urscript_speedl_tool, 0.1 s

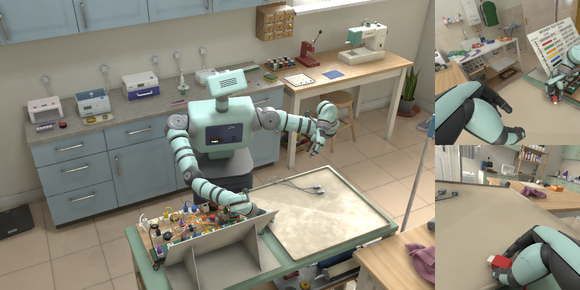R 188 1303 1390, 21 84 49, 92 0 -39, 6, tips 14 26 104, 13 52 105, 5 37 61. L 382 1077 1566, -50 86 -8, -16 0 99, 16, tips 13 -19 105, 12 -59 105, 5 -36 62. Base. Camera 1320, -1 55 84, 100 2 0

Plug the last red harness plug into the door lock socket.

speedl(in_tool([0.000, 0.000, 0.000, 0.00, 0.00, 0.00]), a=5) # right
rq_move(255) # right
set_thumb([0.000, -0.036, 0.020]) # right
set_index([-0.006, 0.042, 0.016]) # right
set_middle([0.000, 0.000, 0.000]) # right
speedl(in_tool([0.000, 0.000, 0.000, 0.00, 0.00, 0.00]), a=5) # left
rq_move(204) # left
set_thumb([0.000, 0.000, 0.000]) # left
set_index([0.000, 0.000, 0.000]) # left
set_middle([0.000, 0.000, 0.000]) # left
set_base([0.000, 0.000, 0.00])
